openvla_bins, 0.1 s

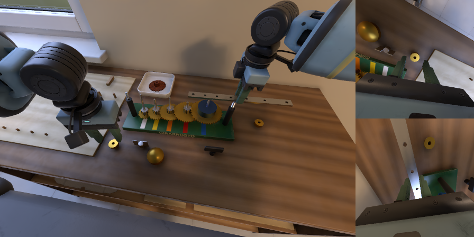R 201 -72 468, 0 61 80, -13 79 -60, 23. L -190 52 398, 1 61 79, -100 3 -1, 44. Base. Head 9 52. Camera 1197, 0 -61 -79

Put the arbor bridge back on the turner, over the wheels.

115 124 116 128 128 128 26 128 128 128 128 128 128 101 128 128 128 128 128
